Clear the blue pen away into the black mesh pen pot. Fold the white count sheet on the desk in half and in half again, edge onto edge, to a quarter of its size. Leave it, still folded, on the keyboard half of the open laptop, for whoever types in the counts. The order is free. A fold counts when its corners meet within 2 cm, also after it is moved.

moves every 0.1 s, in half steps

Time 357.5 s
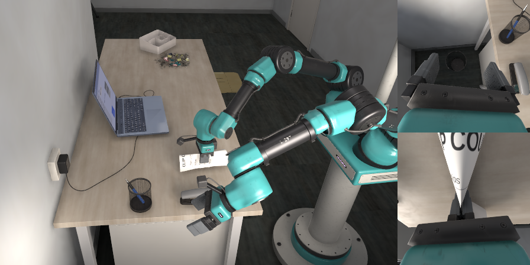C536 R520734528500600500476500597002 L509690415423563500510513599094

R500494500
hold
hold
hold
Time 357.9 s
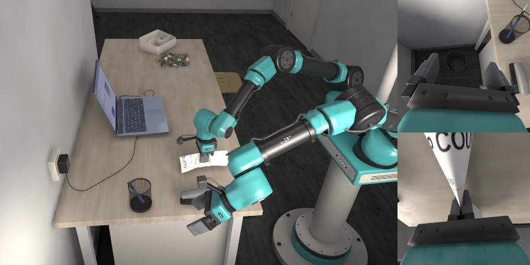C536 R520734528500600500476500597002 L509690415423563500510513599094

hold
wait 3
R499496496491500498500
R500492492481500496500
R502486489470500494500
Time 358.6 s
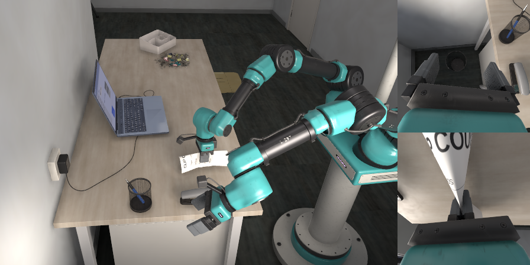C536 R520733527502600493476507597002 L509690415423563500510513599094

R504484489461500490500
R503482487455500489500
R503484485453500487500
R503490487454500487500
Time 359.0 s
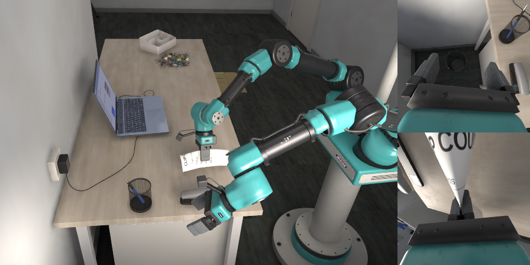C536 R521730524509592463478538590002 L509690415423563500510513599094

R502496489455498489500
R501502494455498491500
R500508500459500490500
R497518513474500493500
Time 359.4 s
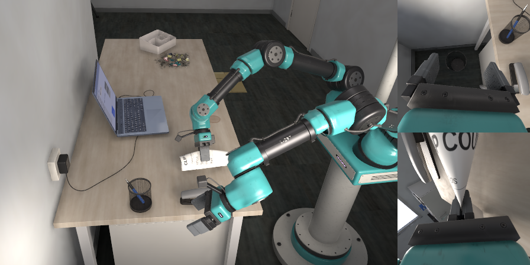C536 R522730523515575436482566573002 L509690415423563500510513599094

R495530526487500497500
R494534530
R491532528
R493526524502500500500
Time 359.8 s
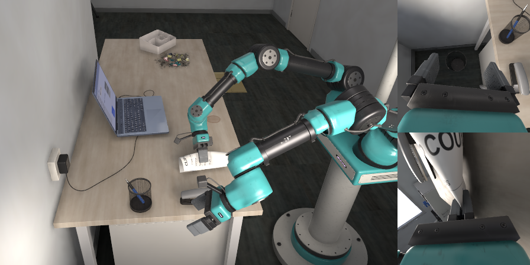C536 R520736529517571432483570569002 L509690415423563500510513599094

R496518519504500501513
R497508517511500502500
R496498519515500503526
R495492517519500504500
